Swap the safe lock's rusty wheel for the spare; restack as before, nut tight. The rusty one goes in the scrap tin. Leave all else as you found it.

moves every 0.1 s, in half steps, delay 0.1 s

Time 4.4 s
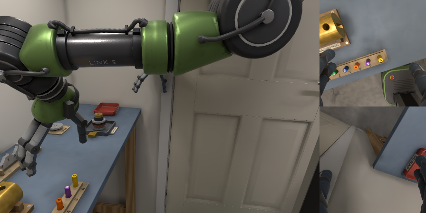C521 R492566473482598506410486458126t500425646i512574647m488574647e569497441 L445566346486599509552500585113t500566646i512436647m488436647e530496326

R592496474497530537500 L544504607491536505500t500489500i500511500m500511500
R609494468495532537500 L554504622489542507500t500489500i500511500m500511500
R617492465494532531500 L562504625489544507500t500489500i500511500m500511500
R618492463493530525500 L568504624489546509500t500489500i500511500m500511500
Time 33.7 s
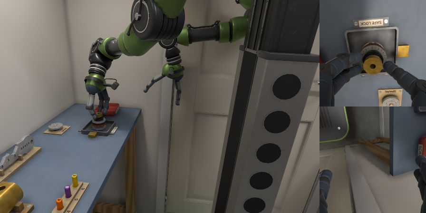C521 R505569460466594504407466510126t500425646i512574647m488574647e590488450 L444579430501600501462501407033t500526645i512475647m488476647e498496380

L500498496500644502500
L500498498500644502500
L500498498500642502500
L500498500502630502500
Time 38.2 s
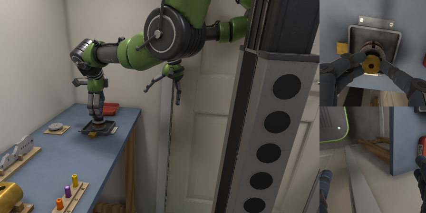C521 R505569460466594504407466510126t500425646i512574647m488574647e590488450 L443579431501600499496502600020t500518645i512481646m488481646e508504359

L500494500502426502500
L502494500502462502500
L502494498
hold
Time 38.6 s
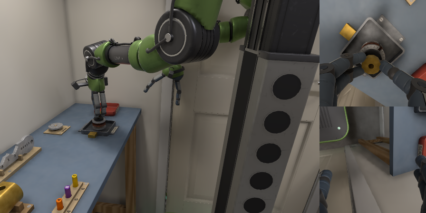C521 R505569460466594504407466510126t500425646i512574647m488574647e590488450 L443578431501600500449500586020t500518645i512481646m488481646e512505357

hold
hold
L500490500
L503480494
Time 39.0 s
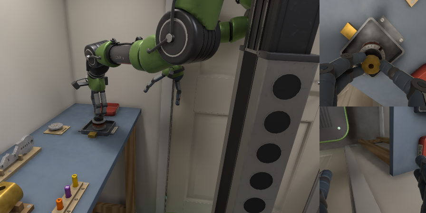C521 R505569460466594504407466510126t500425646i512574647m488574647e590488450 L443578430500600500448500585020t500518645i512481646m488481646e513505356

L510476465
L519480428500502500500
L527492394500504500500
L532504379500506500500
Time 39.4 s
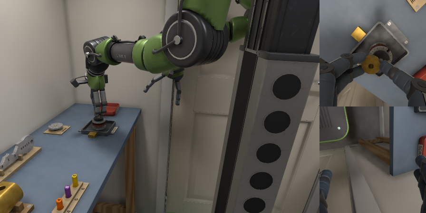C521 R505569460466594504407466510126t500425646i512574647m488574647e590488450 L445575424500600500448500586020t500518645i512481646m488481646e516505353

L533524375500506500500
L532542381500506500500
L526564400
L520580424
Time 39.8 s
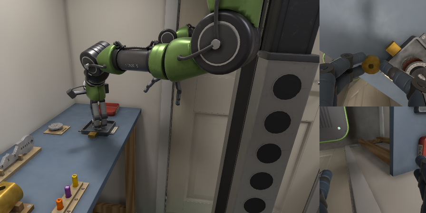C521 R505569459466594504407466510126t500425646i512574647m488574647e590488450 L450579403500600500451500587020t500518645i512481646m488481646e528506343

L513576453500502500500
L506562477t500484494
L503538492
hold
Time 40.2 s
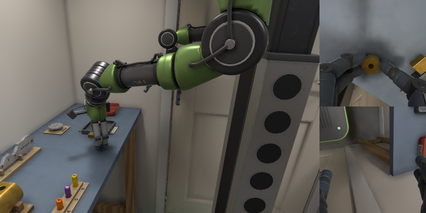C521 R505569459466594504407466510126t500425646i512574647m488574647e590488450 L452591396500600501452500588020t500518645i512481646m488481646e532505341

hold
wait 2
Lt500492497i500506498m500507498
L500498500t500501500i500501500m500501500
L500496500t500502500i500499500m500499500
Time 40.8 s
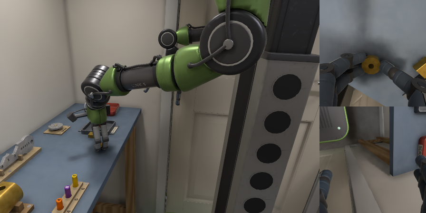C521 R505569459466594504407466510126t500425646i512574647m488574647e590488450 L452592396500600501452500588021t500518645i512481646m488481646e531505342

L500492500t500502500i500497500m500497500
L500482498t500503500i500496500m500496500
L500468502t500508500i500492500m500491500
L499444514t500516500i500484500m500484500
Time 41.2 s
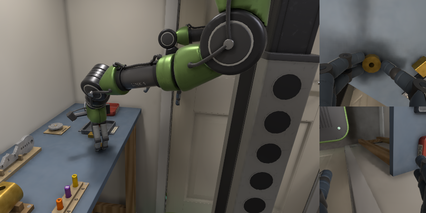C521 R505569459466594504407466510126t500425646i512574647m488574647e590488450 L452590396500600501452500588028t500522645i512478646m488478646e532505341

L493424531i500487500m500487500
L486418559
L479428584t500504500
L475446604
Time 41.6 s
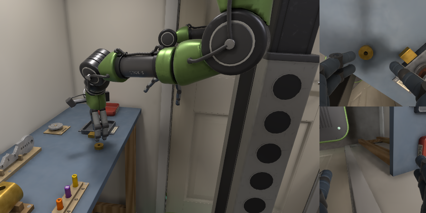C521 R505569459466594504407466510126t500425646i512574647m488574647e590488450 L451580400500600501452499588055t500536645i512465646m488465646e531505341

L472464616
L472484620500500500500
L472502614
L479520586
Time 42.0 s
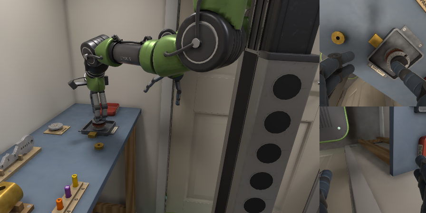C521 R505569460466594504407466510126t500425646i512574647m488574647e590488450 L446573418500600500452500588057t500538645i512464646m488464646e521506348

L488534555
L495542526
L499542510
L502540502
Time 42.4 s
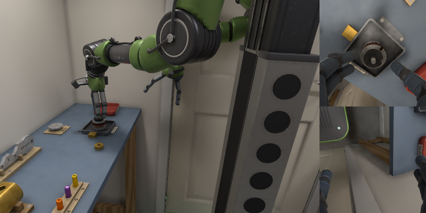C521 R505569460466594504407466510126t500425646i512574647m488574647e590488450 L443579430500600500452500588057t500538645i512464646m488464646e512505356

L502536500
L502526498
hold
L500504498
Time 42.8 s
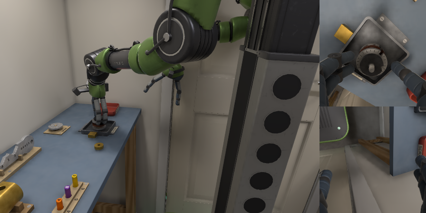C521 R505569460466594504407466510126t500425646i512574647m488574647e590488450 L443584430500600500452500588057t500538645i512464646m488464646e511504357

hold
hold
Lt500496500i500504500m500504500
Lt500488500i500512500m500512500
Lt500488500
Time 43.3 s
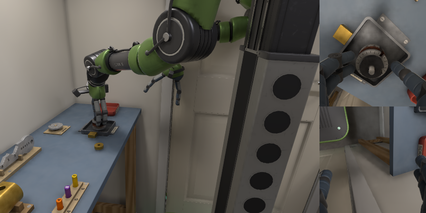C521 R505569460466594504407466510126t500425646i512574647m488574647e590488450 L443585430500600500452500588054t500536645i512465646m488465646e511504357

Lt500499500i500501500m500501500
Lt500498499i500501499m500501499
Lt500494498i500504499m500504499
L502498500t500492498i500505499m500505499
L502488500t500491498i500507499m500507499
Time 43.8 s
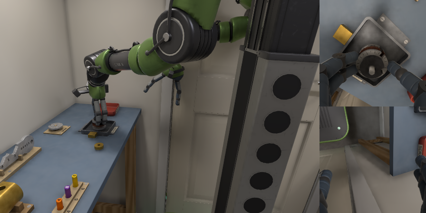C521 R505569460466594504407466510126t500425646i512574647m488574647e590488450 L443585430500600500452500588044t500531645i512470646m488470646e511504357

L502474500
L500456498i500507499m500507499
L503444492
L512444463
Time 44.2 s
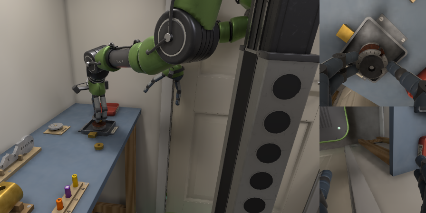C521 R505569460466594504407466510126t500425646i512574647m488574647e590488450 L443579430500600500452500588043t500530645i512470646m488470647e513505356

L523452428
L535468397
L540480381
L543494376
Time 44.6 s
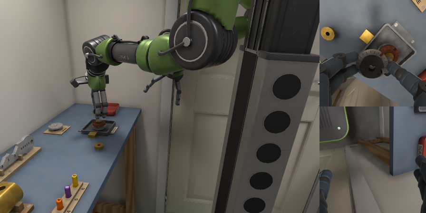C521 R505569460466594504407466510126t500425646i512574647m488574647e590488450 L447573419500600500452500588043t500530645i512470646m488470647e519506349

L542506380
L534516401
L525522428
L514518459
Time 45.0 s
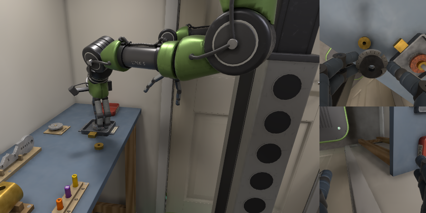C521 R505569459466594504407466510126t500425646i512574647m488574647e590488450 L454575400500600501452499588043t500530645i512470646m488470647e533505340

hold
hold
hold
hold
L496516498
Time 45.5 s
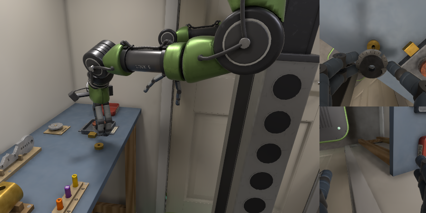C521 R505569460466594504407466510126t500425646i512574647m488574647e590488450 L455576396500600500452500588043t500530645i512470646m488470647e537504338

L492534497
L488556497
L486566497
L488560495
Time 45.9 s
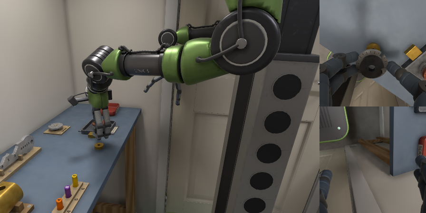C521 R505569459466594504407466510126t500425646i512574647m488574647e590488450 L454581396500600500452500588043t500530645i512470646m488470647e535505340

L494546497
L498526498
hold
hold
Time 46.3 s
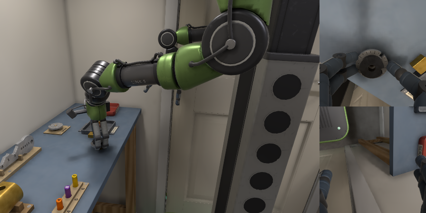C521 R505569460466594504407466510126t500425646i512574647m488574647e590488450 L452590396500600500452500588043t500530645i512470646m488470647e532505341

hold
Lt500494499i500506499m500505499
L500496500t500498500i500502500m500502500
Lt500501500i500499500m500499500
L500492500t500502500i500498500m500498500
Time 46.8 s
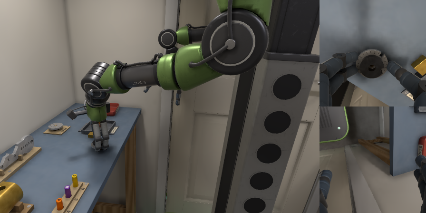C521 R505569459466594504407466510126t500425646i512574647m488574647e590488450 L452590395500600500452500588044t500531645i512470647m488470647e532505341

L500478500t500503500i500496500m500496500
L500460502t500504500i500496500m500496500
L498440516t500506500i500494500m500494500
L495426530
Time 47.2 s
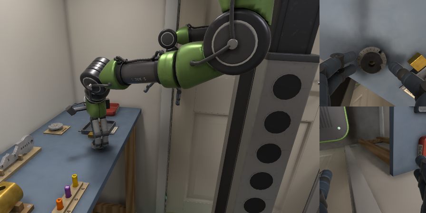C521 R505569459466594504407466510126t500425646i512574647m488574647e590488450 L452585396500600500452500588053t500535645i512465647m488466647e533505341

L492432537t500504500
L490446535
L494468523
hold
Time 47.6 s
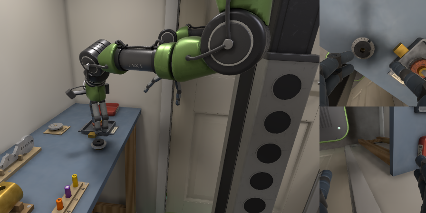C521 R505569459466594504407466510126t500425646i512574647m488574647e590488450 L451576401500600500452500588059t500539645i512463647m488463647e532505341

hold
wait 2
Lt500502501i500498501m500498501
Lt500511503i500489502m500489502
Lt500523503i500477502m500476502
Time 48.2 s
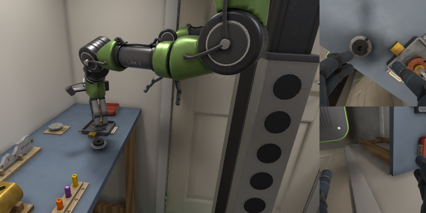C521 R505569459466594504407466510126t500425646i512574647m488574647e590488450 L450574402500600500452500588062t500540646i512461647m488461647e531505341

Lt500527501i500469500m500469500
Lt500526497i500475498m500475498
Lt500516497i500484497m500485497
hold
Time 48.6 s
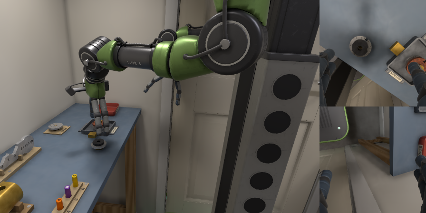C521 R505569460466594504407466510126t500425646i512574647m488574647e590488450 L450574402500600500452500588123t500570647i512430648m488430648e531505341

Li500497499
hold
L499496506t500491500i500508500m500508500
L496492518t500488500i500512500m500512500
L492488537t500489500i500511500m500511500
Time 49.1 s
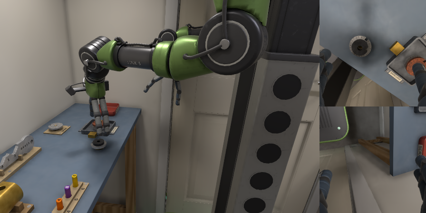C521 R505569459466594504407466510126t500425646i512574647m488574647e590488450 L450574403500600500452500588123t500571646i512431647m488431647e531505341

L486488559t500490499i500510499m500510499
L482492577t500489500i500511500m500511500
L477496588t500489500i500511500m500511500
L478504594t500489500i500512500m500512500
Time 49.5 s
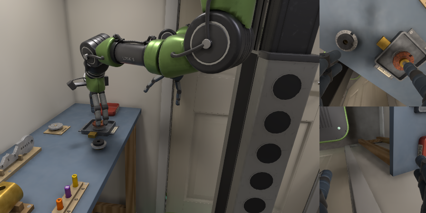C521 R505569459466594504407466510126t500425646i512574647m488574647e590488450 L448573413500600500452500588095t500557646i512445647m488445647e525506344

L478510594t500489498i500511497m500511497
L482516581t500489494i500512493m500511493
L486524557t500488489i500513487m500513487
L493530533t500487486i500512487m500512487
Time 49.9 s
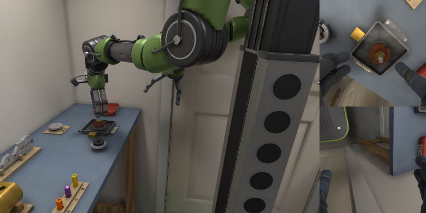C521 R505569460466594504407466510126t500425646i512574647m488574647e590488450 L444575427500600500452500588066t500543642i512460642m488460642e516505353

L496534516t500489489i500511491m500511491
L500534504t500489494i500510496m500510496
L500532500t500490497i500509498m500509498
L502532498t500494499i500506499m500506499
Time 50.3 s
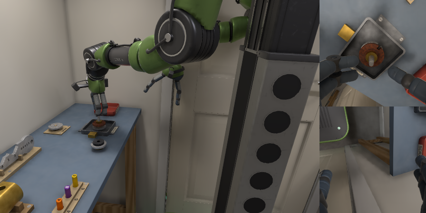C521 R505569460466594504407466510126t500425646i512574647m488574647e590488450 L443581430500600500452500588035t500527630i512475631m488475631e512505357

L502534498t500494499i500506499m500506499
L502534498t500495500
L502532498t500498499i500502499m500502499
L500524500t500498500i500502500m500502500
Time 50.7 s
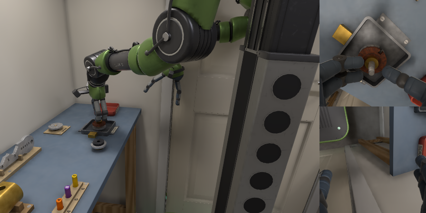C521 R505569460466594504407466510126t500425646i512574647m488574647e590488450 L443587430500600500452500588024t500521629i512480630m488480630e511504358

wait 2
Lt500498500i500501500m500501500
Lt500499500
hold
Lt500497500i500504500m500504500
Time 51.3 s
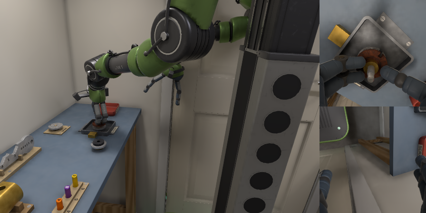C521 R505569460466594504407466510126t500425646i512574647m488574647e590488450 L443589431500600500452500588021t500519629i512482630m488482630e510504358

Lt500496500i500505500m500505500
Lt500496500
Lt500496500i500505500m500505500
Lt500496500i500499500m500499500
Lt500499500i500501500m500501500
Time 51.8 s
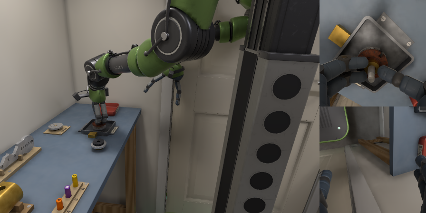C521 R505569460466594504407466510126t500425646i512574647m488574647e590488450 L443589430500600500452500588013t500515629i512485631m488485631e510504358

Lt500497498i500503498m500503498
Lt500498498i500504498m500504498
L502498498i500505498m500505498
L502482500t500497499
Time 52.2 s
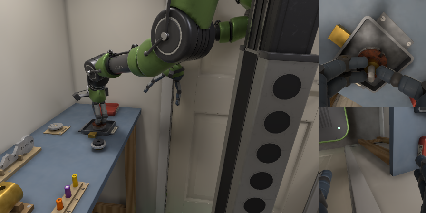C521 R505569460466594504407466510126t500425646i512574647m488574647e590488450 L443589430500600500452500588011t500513628i512485631m488485631e510504358

L500462500t500497499m500505498
L500438500t500496498
L494424499t500495497i500505497m500505497
L466430497i500506497m500506497
